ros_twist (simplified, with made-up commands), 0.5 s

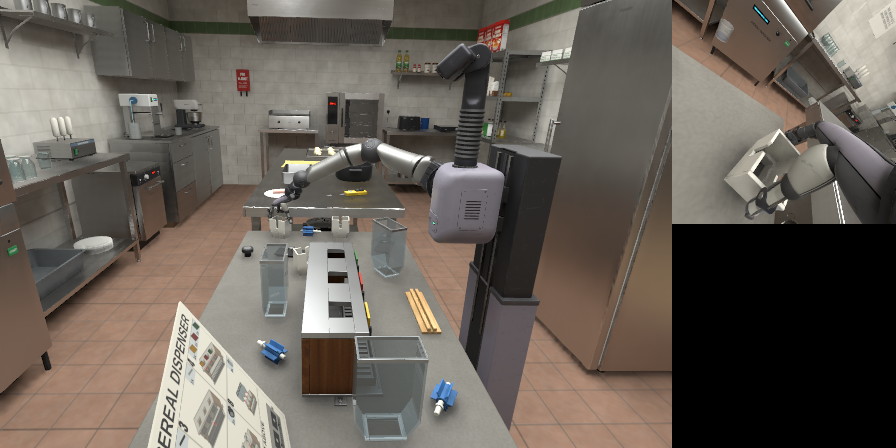R 626 -421 71, 0 1 -100, 91 -41 -1, 81, tips 12 -10 103, 20 86 105, 5 89 105, -8 34 56. Base. Camera 436 1031 563, -2 -94 -33, -100 2 2

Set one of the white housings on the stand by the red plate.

twist: {linear: {x: 0.000, y: 0.000, z: 0.000}, angular: {x: 0.00, y: 0.00, z: 0.00}}
gripper: {position: 0.074}
thumb: {thumb_x: 0.000, thumb_y: 0.006, thumb_z: 0.001}
index: {index_x: -0.001, index_y: 0.002, index_z: -0.001}
middle: {middle_x: 0.000, middle_y: -0.020, middle_z: 0.000}
ring: {ring_x: 0.000, ring_y: 0.000, ring_z: 0.000}
cmd_vel: {linear: {x: 0.000, y: 0.000}, angular: {z: 0.000}}
